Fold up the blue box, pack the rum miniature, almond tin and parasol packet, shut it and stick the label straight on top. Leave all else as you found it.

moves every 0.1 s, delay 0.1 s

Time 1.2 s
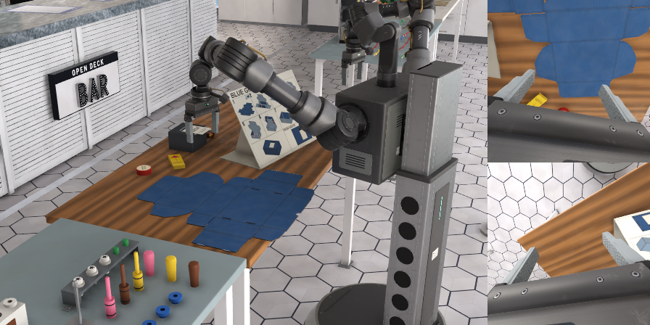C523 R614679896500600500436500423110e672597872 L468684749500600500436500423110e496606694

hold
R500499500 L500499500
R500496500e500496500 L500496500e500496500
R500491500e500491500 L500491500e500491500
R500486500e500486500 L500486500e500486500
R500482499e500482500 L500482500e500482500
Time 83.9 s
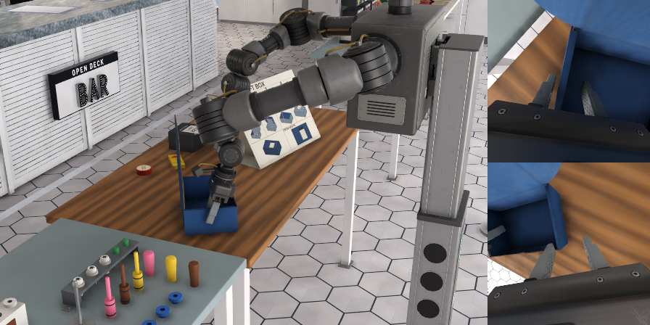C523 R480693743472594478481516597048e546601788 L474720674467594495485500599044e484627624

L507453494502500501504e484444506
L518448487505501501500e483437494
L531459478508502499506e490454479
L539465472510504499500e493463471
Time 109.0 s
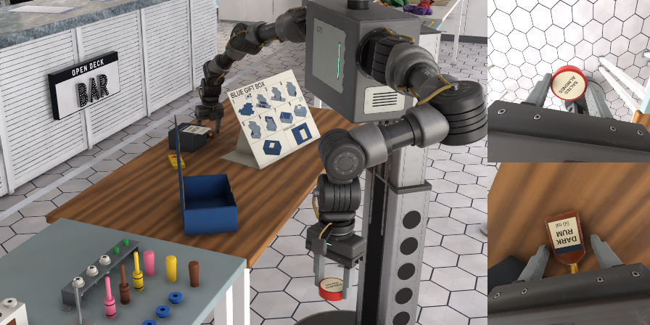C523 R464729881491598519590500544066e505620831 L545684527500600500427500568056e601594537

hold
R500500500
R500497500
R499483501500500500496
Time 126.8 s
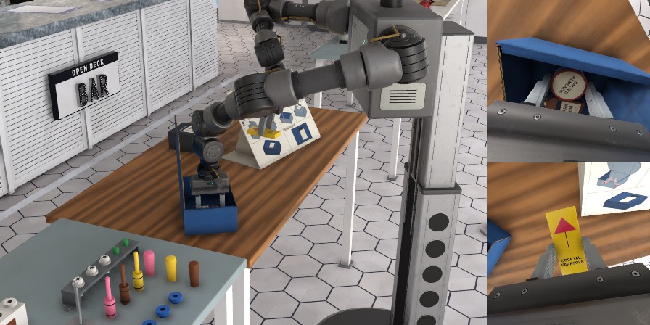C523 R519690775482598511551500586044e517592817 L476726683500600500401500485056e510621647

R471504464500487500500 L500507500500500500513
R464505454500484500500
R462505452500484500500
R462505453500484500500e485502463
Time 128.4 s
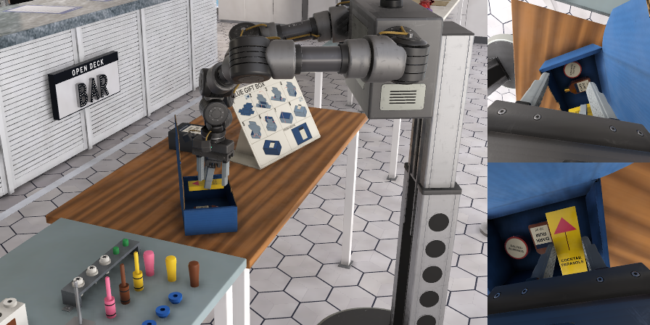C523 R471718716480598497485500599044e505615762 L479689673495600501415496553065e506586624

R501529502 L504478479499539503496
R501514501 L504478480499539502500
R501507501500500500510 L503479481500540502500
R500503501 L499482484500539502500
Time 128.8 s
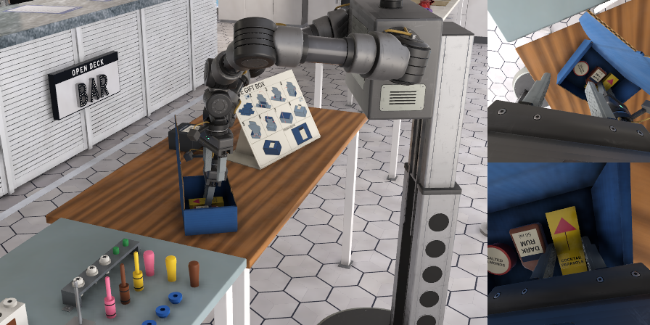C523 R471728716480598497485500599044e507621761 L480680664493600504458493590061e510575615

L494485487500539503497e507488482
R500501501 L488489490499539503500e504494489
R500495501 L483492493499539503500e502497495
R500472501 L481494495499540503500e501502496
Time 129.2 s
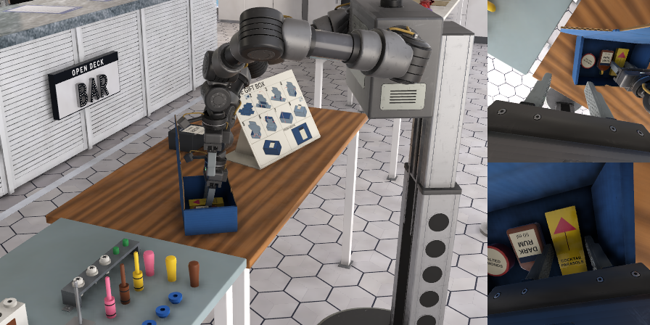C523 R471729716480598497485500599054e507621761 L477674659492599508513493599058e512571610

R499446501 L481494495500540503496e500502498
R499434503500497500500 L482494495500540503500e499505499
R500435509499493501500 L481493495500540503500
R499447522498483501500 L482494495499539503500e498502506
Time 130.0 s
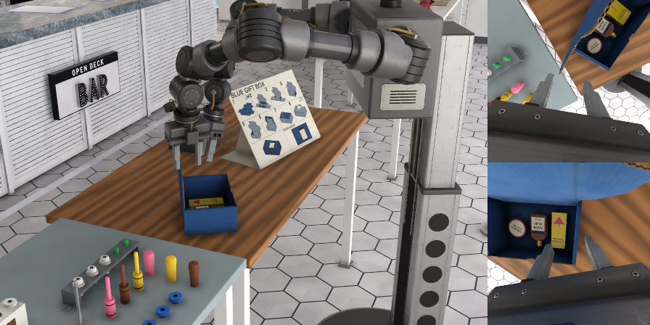C523 R469690732480596483445504584054e507589795 L461669655497599514596499528050e510573614

R496469545494463504500 L497499497500509501500
R485467532495467503500 L500500498
R472467519496471503500
R463477505496469503500
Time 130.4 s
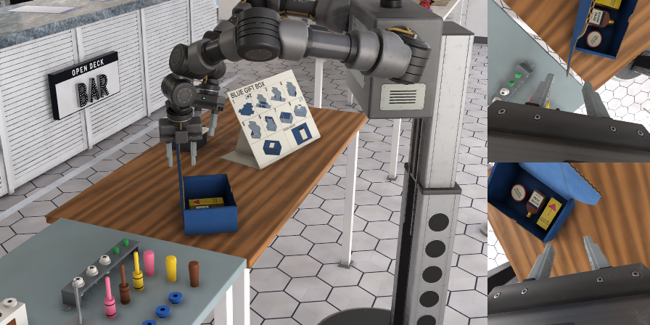C523 R465677748488594467411505546051e513580809 L459668655498599514599500514050e510573615

R461493497496467503500 L499501499
R461501494495464503500
R465503495495466503500
R478501497496477503500
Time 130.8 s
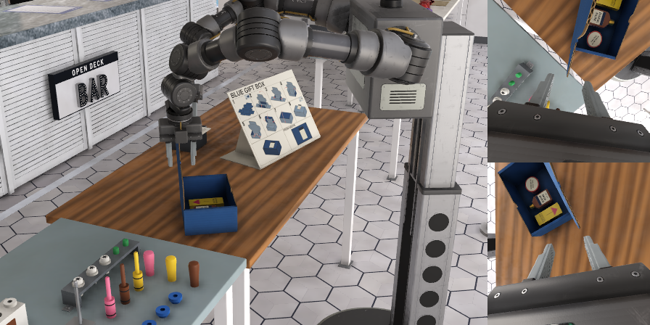C523 R449674748503591458400503499051e506584791 L459668654498599514599500515050e510573615

hold
hold
R501500501
hold
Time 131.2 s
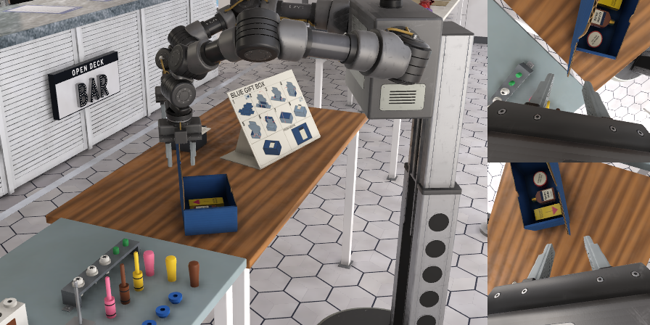C523 R445674748507590456401500485051e505586787 L459668654498599514599500515050e510573615

hold
hold
hold
R501499501
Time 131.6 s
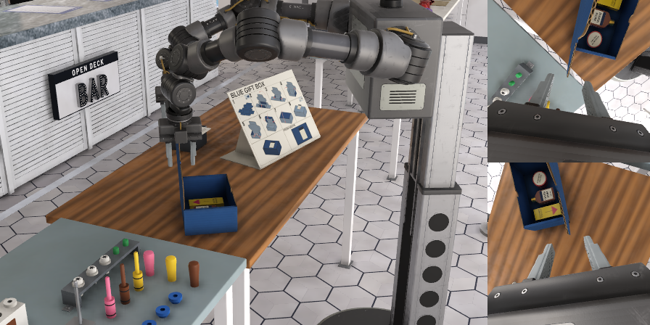C523 R445674747507590456401500486051e505586787 L459668654498599514599500515050e510573615

R502499501
hold
hold
hold
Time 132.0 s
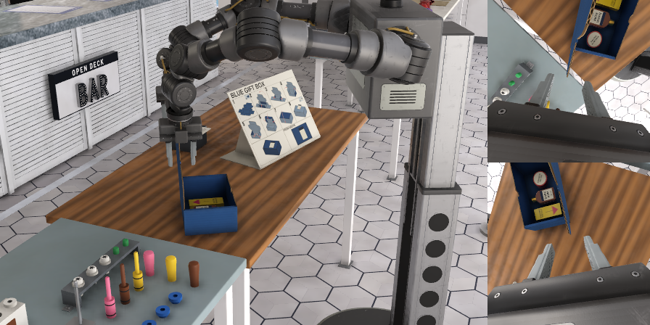C523 R446674748507590456401500486051e505586788 L459668655498599514599500515050e510573615

R502514492500500500494e498514495 L501516502500500500495
R504529485501500500489e497527489 L503533505500500500490e493529500
R505539482e497528486 L503542506
R503536483500500500460e498524488 L501540504500500500460
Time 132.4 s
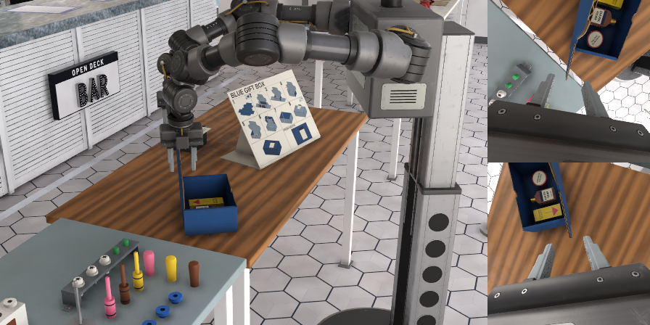C523 R447681744507590457401500486040e504594784 L460677656498599514599500515040e508582615

R503522489500500501460e499517494 L501524503
Re500507499 L501507502
R502499500 L502499501
R502499501500502500500 L503499500500497500500
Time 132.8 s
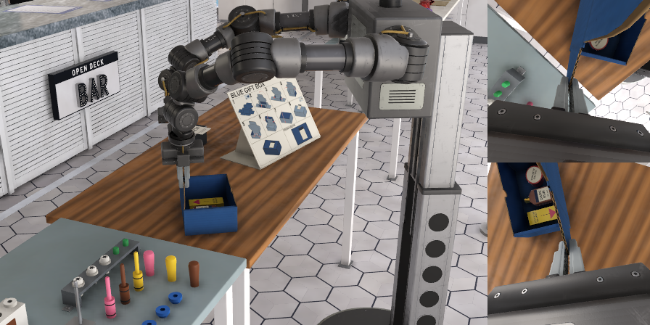C523 R447689740506590457401500485002e504599782 L460685657498599514599500514002e508586617

R507500500500513500500 L507500501500486500500
R514501500500526500500 L511500503500474500500
R519500499499532501500e513497553 L515499506500468501500
R521500498498534502500e514501546 L517500509500466501500
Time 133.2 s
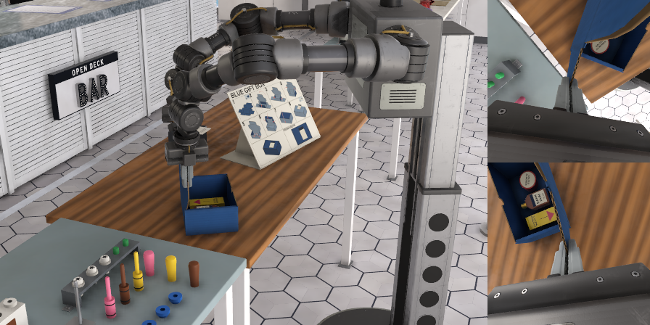C523 R451689740495590458401499510002e507597797 L463685658494599513592501538002e509587612

R520500495498534502500e513507535 L516500510500466501500
R518500492498533502500e511510524 L514501510501466502500
R517502489497533503500e507510514 L513502512501466503500
R517503489496533505500e504512506 L513502514501466504500
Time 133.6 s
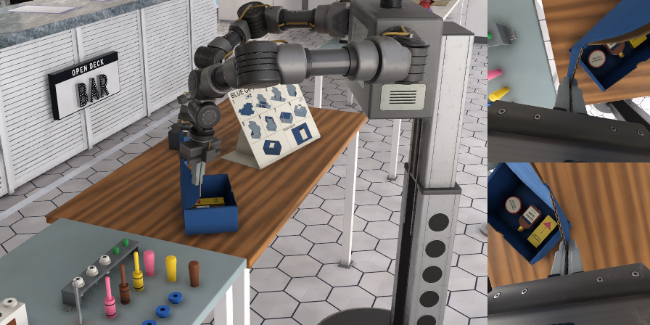C523 R459689738472589464417497556002e512600808 L469686662485599508563503577002e509590610

R517504487496533506500e500516496 L513503516502466505500
R515504486496532506500e496518487 L511504516502467506500
R514506485495532507500e493520479 L510506516503468508500
R513508485494531509500e492522471 L510507516504469510500
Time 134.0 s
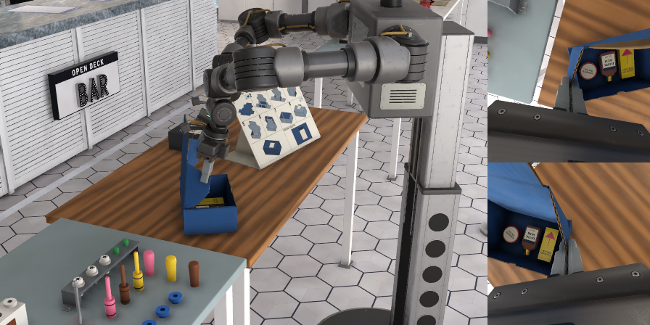C523 R466691733451584478453496588002e510607803 L474687668474597500519505598002e507594616

R512509486493528511500e493524467 L509508515504472512500
R511511487492524512500 L509509514504475513500e495508529
R510512492493514514500 L510511510502485515500e496504531
R509514497496505516500e502514492 L511512505499494516500e496507530
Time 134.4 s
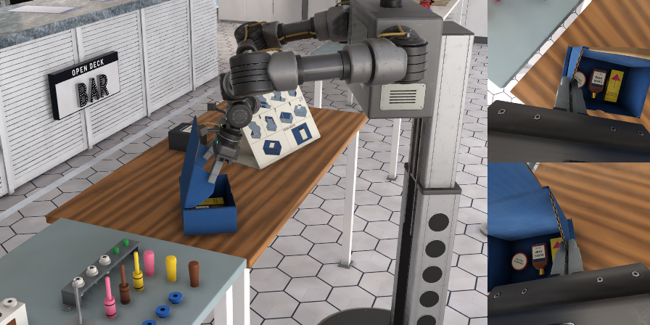C523 R471694727432573492490501599002e509618792 L478691674458590493480499598002e506598628

R509515500497501516500e495495486 L511513503498499516500e499509531
R508514501498500515500e489483470 L509512502498500515500e500509535
R504509501500499510500e491485473 L506508501498501509500e500505526
R500504501
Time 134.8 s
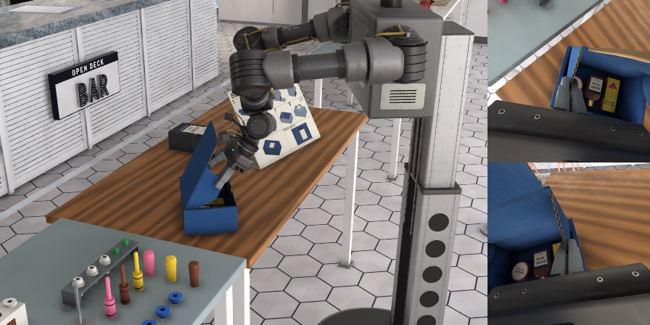C523 R474700727417555491492504600002e506614784 L482696675439578490479496598002e506602640

L500500500500500500500
R499501501500500500500
hold
R499501500 L500500500500500500518
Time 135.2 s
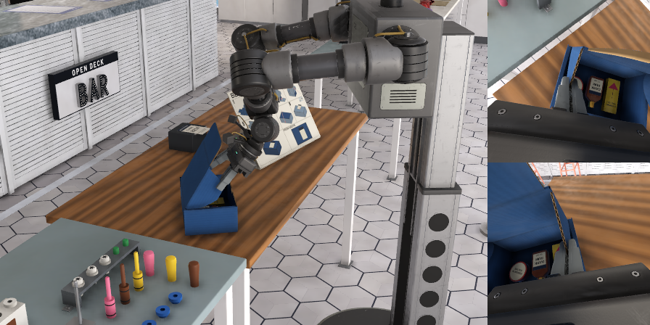C523 R474700727417555491491503600002e506614783 L482696675438578490479496598002e506602640

hold
hold
hold
L502497500
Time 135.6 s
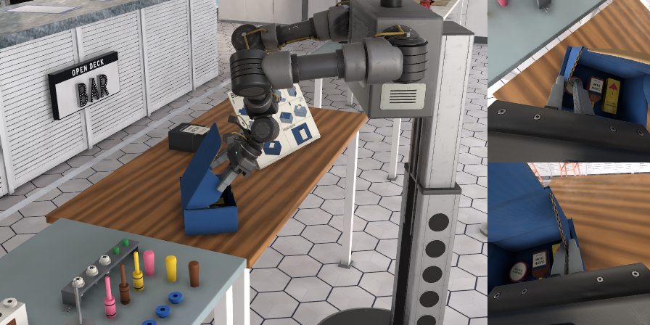C523 R474700727417555491491503600002e506614783 L482696675438578490479496598020e506602640

L513482502501499499500e498474516
L522468503504496498505e500453527
L517469498512488496500e500457500
L505481491520480493504e500476459
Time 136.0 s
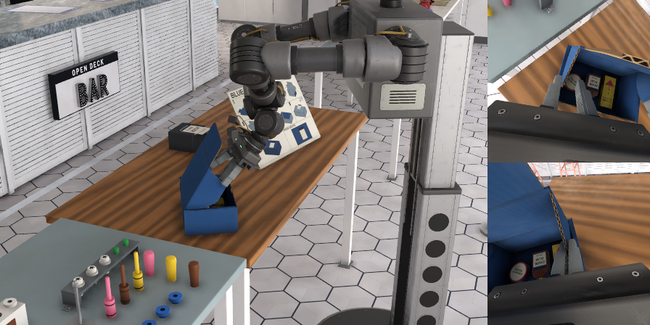C523 R474700727417554491491503600002e506615784 L488687676440579491475492597025e505588644

L496488486526476490500e502487433
L492490484528475489505e507493425
L491489486529474490500e512499426
L491489489529474490504e517505429
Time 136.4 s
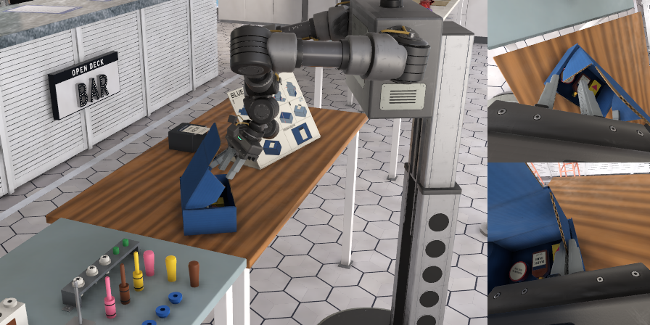C523 R474700727417555491491503600002e506614783 L486682670452588503442466574034e508585616

L491488490529474490500e520508435
L491488489528475490505e524510440
L490488487529475490500e526511444
L490488487529475490504e528515448
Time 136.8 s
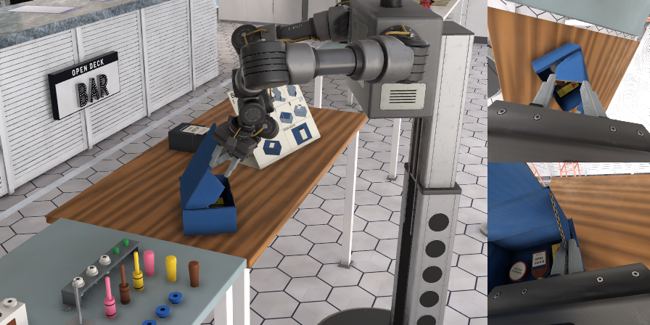C523 R474700727417554491491503600002e506614783 L483677666460589523416455530043e517588591

L489486488528474490500
L489486491526476490509
L486486500520481488500
L483485511511488485511
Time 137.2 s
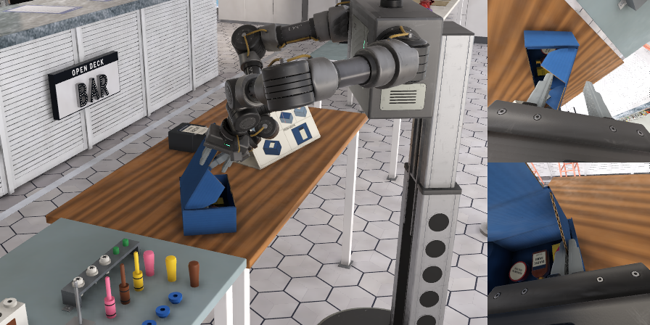C523 R474700727417554491491503600002e506614784 L478672661461582543408466481056e527594577

L477483528501498482500
L476482541493506480507
L480485550491509482500e461472578
L486490554492507486500e468480582
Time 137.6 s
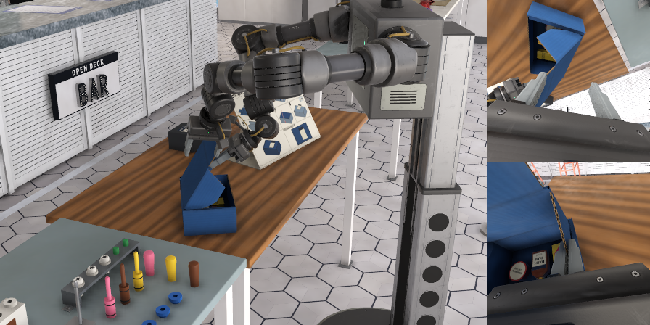C523 R474700727417555491491503600002e506614783 L469665673483589542402491480074e513584600

L493499557495504492500e478492570
L501505555
L514514537
L524521516
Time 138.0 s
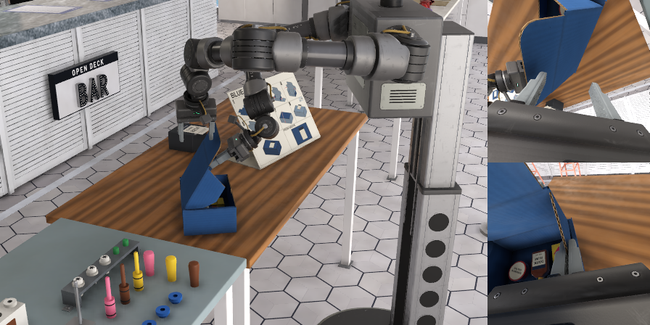C523 R474700727417554491491503600002e506614783 L468665697495593537401500485074e507584623

L527528504
L525534502500500500500
L513537500
L501538499
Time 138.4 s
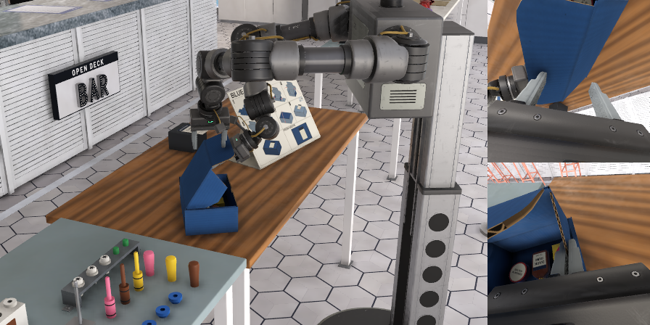C523 R474700727416554490490504599002e506613782 L477676699494593537401500485073e506593621

L489534498
L484532494499500501474
L487530493498498506500e501514502
R500501501498502498513 L496515499499496510500
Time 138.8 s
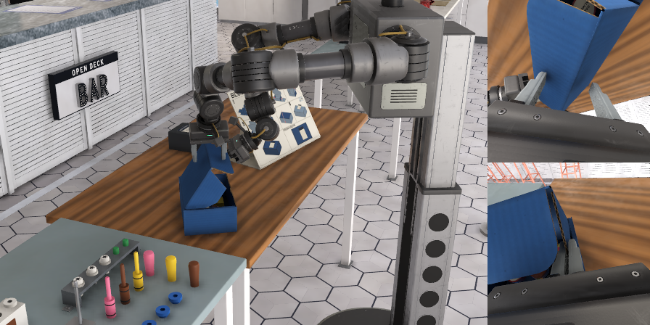C523 R474700727416554491491502600003e506615783 L474687699496593537401502485076e506600624

L499505499498497509500
R502498499499500499500 L502503499
hold
R501498498499499498504 L502507501500500501500
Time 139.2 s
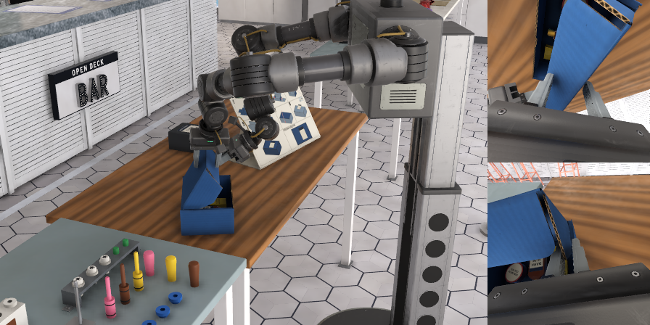C523 R474700728416554492491502600015e506615784 L473688698486593535402492482052e506599622

R513495501501495492500 L505510501499498505500
R526490505502491486513 L509514501499496510500
R523490515498489485500e506474541 L511517501498495512500
R511493523494490488500e505461538 L509517502498494512500
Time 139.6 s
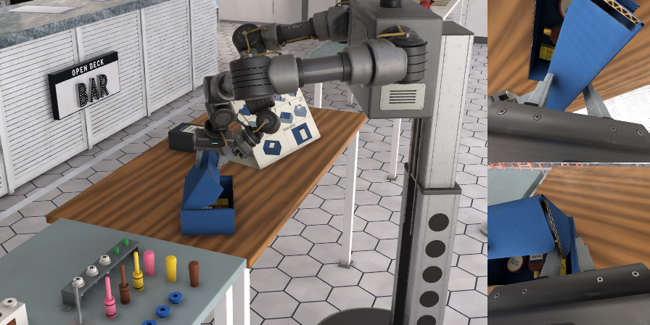C523 R481699729426565486483502599030e508611795 L475690698475591533404482479052e507601621

R502494528492491490500e513469547 L508517500498494511500
R497495533492494490503e523484557 L508519497497494513500
R481493543493502489500e530493560 L509521497496492517500
R468492554494510487503e532497553 L510523497496492517503
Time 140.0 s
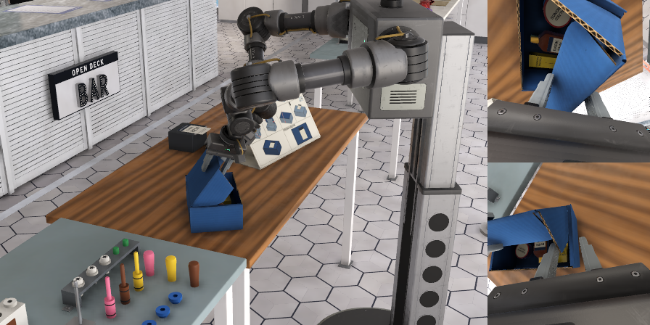C523 R481697740439574471474516595036e516603815 L478695700455584529412463472050e507608625

R461492560495515486500e528497542 L510522497498496507500
R457492565497517486500 L510523494499501495507
R457491563497517486500 L508520493502505485500
R447489575499521488500 L515523485500510479519e502498478
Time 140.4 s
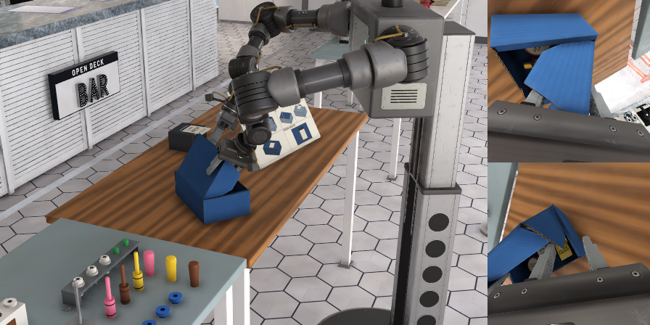C523 R470694757453583470491529595054e523600826 L480698705446580526418455465060e507612630

R503502496501500501490 L500502498499501501500
L501501497
hold
hold
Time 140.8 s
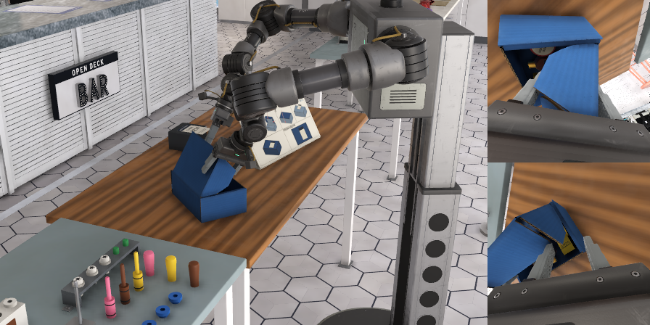C523 R469694757455584469490529595051e523601826 L479699705446581525418456464078e507613630

hold
hold
R499501500500500500500
R500500500
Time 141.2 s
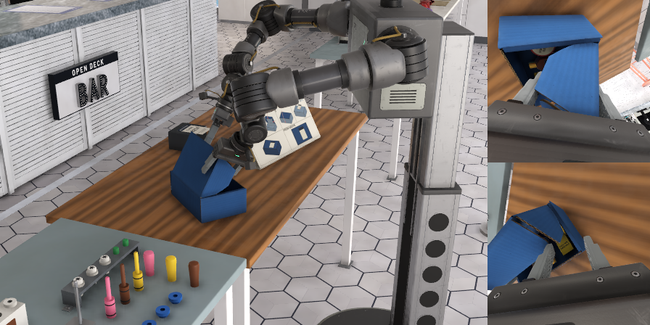C523 R469694757454584470491529595051e523601826 L479699705446580526417456465078e507613630

R504492503
R509482507 L500500499500501500494
R510478512 L500498501501499497500
R507479516 L501494503502498494489
